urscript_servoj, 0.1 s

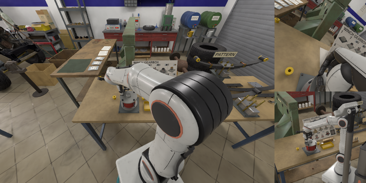R joints -8 -4 122 -55 51 63, 570 -19 110, 1 0 -100, 74 -67 1, 0, tips 23 52 154, 27 79 156, 9 62 97, -14 57 87, -30 57 78. Torso joints 438. Base. Camera 16 121 650, 66 -31 -69, -42 -91 0
servoj([-0.1365, -0.0707, 2.1219, -0.9635, 0.8955, 1.0962])
rq_move(255)
set_thumb([0.023, 0.052, 0.154])
set_index([0.027, 0.079, 0.156])
set_middle([0.009, 0.062, 0.097])
set_ring([-0.014, 0.057, 0.087])
set_little([-0.030, 0.057, 0.078])
set_torso([0.438])
set_base([0.000, 0.000, 0.0000])

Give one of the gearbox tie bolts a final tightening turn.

servoj([-0.1723, -0.0240, 2.0732, -1.0222, 1.0396, 1.2132])
set_thumb([0.027, 0.070, 0.145])
set_index([0.029, 0.062, 0.147])
set_middle([0.009, 0.062, 0.093])
set_ring([-0.014, 0.058, 0.083])
set_little([-0.030, 0.058, 0.075])
set_base([0.000, 0.000, -0.0002])
